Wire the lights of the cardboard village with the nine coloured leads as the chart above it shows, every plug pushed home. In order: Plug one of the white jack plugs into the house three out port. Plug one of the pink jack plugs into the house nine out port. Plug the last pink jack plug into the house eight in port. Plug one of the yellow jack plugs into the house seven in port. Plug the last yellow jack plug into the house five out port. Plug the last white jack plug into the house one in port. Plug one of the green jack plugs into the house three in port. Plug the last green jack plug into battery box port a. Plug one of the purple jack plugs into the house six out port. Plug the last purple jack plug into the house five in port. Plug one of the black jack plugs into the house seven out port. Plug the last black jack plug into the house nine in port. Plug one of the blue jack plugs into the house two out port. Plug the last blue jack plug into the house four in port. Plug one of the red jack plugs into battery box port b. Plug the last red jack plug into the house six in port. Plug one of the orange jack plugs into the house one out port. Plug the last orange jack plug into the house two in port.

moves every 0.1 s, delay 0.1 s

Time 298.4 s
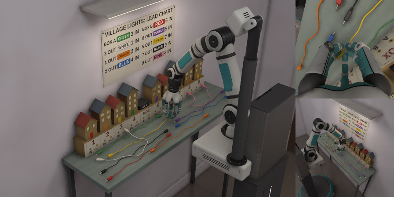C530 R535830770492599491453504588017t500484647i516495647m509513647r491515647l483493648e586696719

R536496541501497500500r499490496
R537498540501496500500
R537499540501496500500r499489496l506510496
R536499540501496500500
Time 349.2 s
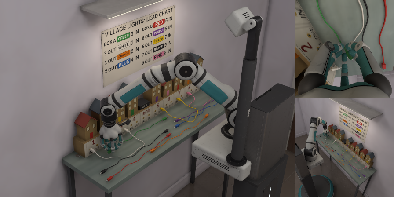C530 R459832695505599511459512410020t500484647i515495646m512515648r488515648l485495646e544716689

R505494507500504500500m491497496
R510488515500508501500
R513485520500517502500m490497496r510497496
R515487520499526502500
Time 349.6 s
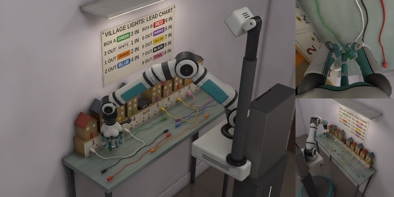C530 R461830698505599511453512412019t500484647i515495646m512514647r488514647l485495646e545714690

R513491515499531502500m489497496
R510495510500532502500r511497496
R508498507500531502500m489497496
R508499506499531503500m488498496
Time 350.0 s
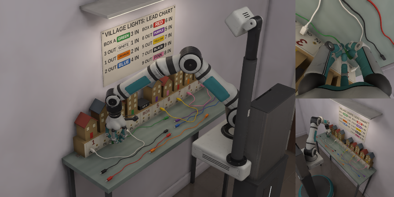C530 R466826705506600508420509440018t500484647i515495646m511513647r488513647l485495646e550710694

R509499506499532503500r512497495
R510500507499532503500
R510502508499531503500m487498496r513497495
R510502510500531502500
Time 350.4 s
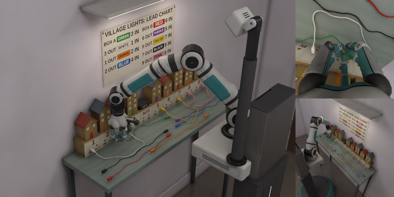C530 R469826708504600504401505484018t500484647i515495646m511513647r489513647l485495646e552708696

R512503512500532502500
R513506513499532503500m486497495r514497495
R514507515499531503500
R515508518499530503500
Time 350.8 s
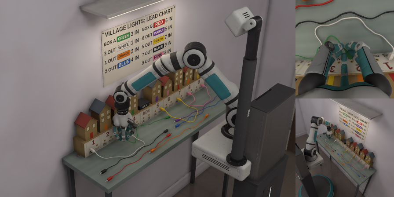C530 R473828712502600502405502531018t500484647i515495646m511513647r489513647l485495646e555707698

R511509517500525502500m485498494
R506510514500518501500r515497494
R501509510500510501500
R497506507m485498494
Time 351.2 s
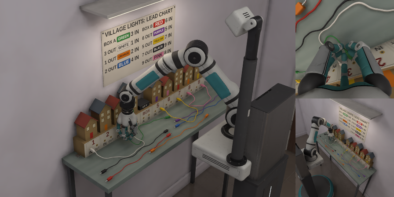C530 R477833719500600501423499563018t500484647i515495646m511513647r489513647l485495647e556706702

R497502503r516497493
Rm484498493
R502499500
R502499500r517498493
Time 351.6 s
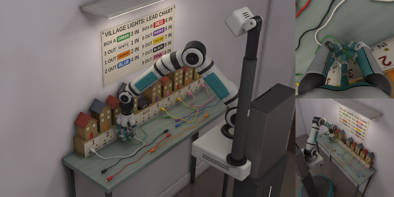C530 R476835721499600501425499566017t500484647i515495646m511513647r489513647l485495647e554708703

hold
Rm483498493
R500500502501500501500
R498502504503501503500m482498493r518498493
R497502504503501504500
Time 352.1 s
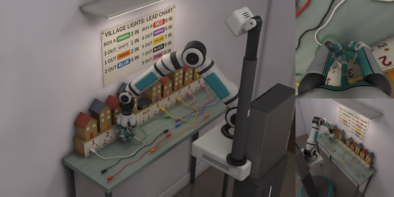C530 R476835722499600501425498566017t500484647i515495646m511513647r489513647l485495647e554708703

R498500502
R499498502
R499499502m481498493
R499499502r519498492
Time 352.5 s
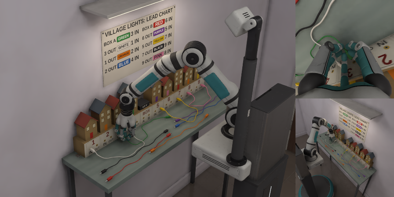C530 R474836723495600504425494566017t500484647i515495646m511513647r489513647l485495647e554708703

R499499502
hold
Rm480499492r520498492
hold
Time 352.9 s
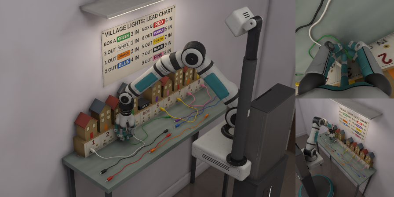C530 R474836723495600504425494566017t500484647i515495646m511513647r489513647l485495647e553708703

hold
R501497501m479499492r520499492
R501495501r521499492
R501494501
R501494500
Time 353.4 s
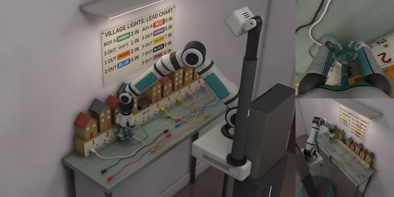C530 R474835724495600504425494566017t500484647i515495646m511513647r489513647l485495647e554708703

R500495501t500500499m478499492
R500495501r522499492
R500496501501500501500
R500498501502500503500r522499491
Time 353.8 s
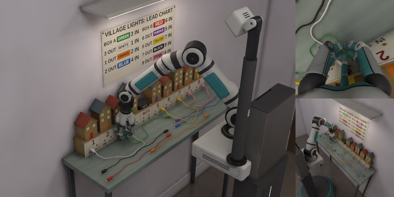C530 R474833724496600504425494566018t500483647i515495646m511513647r489513647l485495647e554707703

R499499502504500504500t500501500m477499491
R498499503505500505500r523499491
R497499504506500507500m477500491
R497499505507500508500
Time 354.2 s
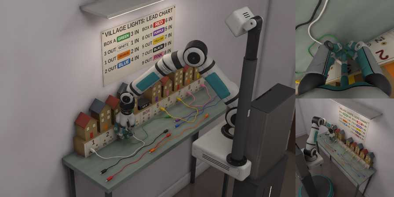C530 R473834724491599508426488566017t500483647i515495646m511512647r489513647l485495647e555706702

R496499504508500509500r523500491
R495498505508500509500t500502499m476502491
R495498505506500508500
R495498505505500506500m475503492r523503492
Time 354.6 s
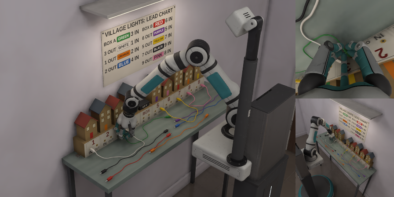C530 R472834725480596518428473564016t500482647i515495646m511510646r489511646l485495647e558704700

R495497505504500505500t500504498m475504492
R495497505t500505498m475505492r524504492
R496498504501500502500m475505492
Rt500505499r525504492
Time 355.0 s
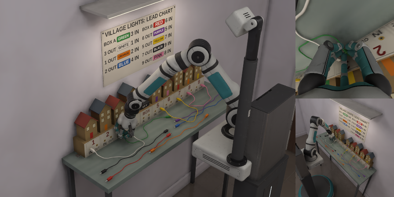C530 R471834726475594523429466562016t500482647i515495646m511511646r489511646l485495647e558704699

Rm474506491
hold
R498498503t500503498i501500500m475507491r524506491l498499500
R502498500t500499498i505499500m477511492r522510492l495498500
R506498496t500494498i508498500m479514492r520513492l492497500
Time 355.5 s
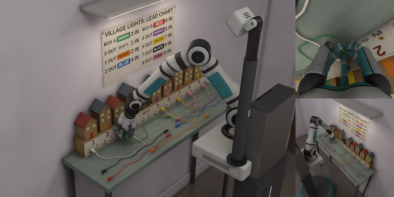C530 R471834726475594523430466562016t500484647i516495646m511512646r489512646l485495647e559704699

R507498494t500488499i510497500m482517492r517515492l490497500
R507498495t500482500i511496500m485517492r513516492l489496500
R507496495t500485501i510497501m487516493r512514493l490497501
R506493495t500493501m486513493r512512493l493498500
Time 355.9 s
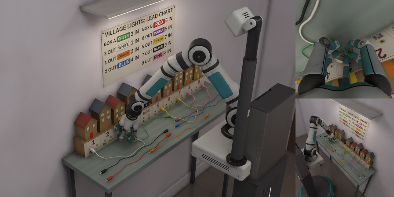C530 R474835724475594523430466562041t500473645i525492646m512527645r489527645l475492646e560703698

R505489495t500499501m487507494r511506495
R503484494t500501501m502497501r498497501
R500481492m509491504r491492504
R497480490m511490505r490491505
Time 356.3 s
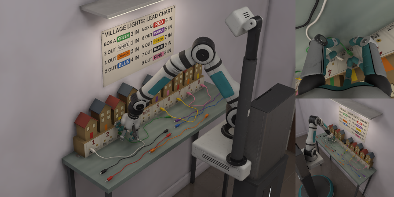C530 R475830721474594523430465562059t500466646i531490647m506539642r493538642l469490646e564700696

R498487493
R500495498m506495501r494495501
hold
Rr498498500
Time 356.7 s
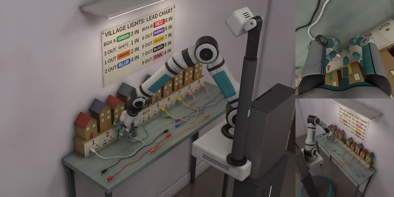C530 R474825719474594523430465562052t500466647i532490647m517529647r483529647l468490646e566699695

Rm501499500
hold
R506498503499500500500t500497500i504498499m503503500r498503500l496499500
R515497507498498498500t500493500i507497499m504506500r496506500l493498500
R527496513496496496500t500490500i510497500m506508500r494508500l490497500
